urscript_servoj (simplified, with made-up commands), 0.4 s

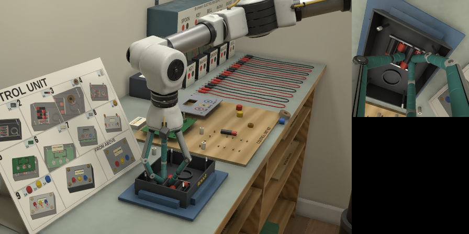R joints 74 -15 -94 52 -105 85 -107, 474 235 36, 0 -9 -100, 100 -8 1, 9, tips 0 -18 199, 7 4 198, -4 5 199. Torso joints 457. Base. Camera 45 1179 616, 37 -85 -37, -91 -41 5
servoj([1.2964, -0.2556, -1.6425, 0.9015, -1.8251, 1.4911, -1.8710])
rq_move(242)
set_thumb([0.000, -0.018, 0.199])
set_index([0.007, 0.004, 0.198])
set_middle([-0.004, 0.005, 0.199])
set_torso([0.457])
set_base([0.000, 0.000, 0.0000])

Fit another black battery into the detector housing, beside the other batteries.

servoj([1.2947, -0.2570, -1.6437, 0.9007, -1.8254, 1.4903, -1.8693])
rq_move(232)
set_thumb([0.000, -0.022, 0.199])
set_index([0.011, 0.006, 0.198])
set_middle([-0.007, 0.006, 0.199])
set_base([0.000, 0.000, 0.0001])
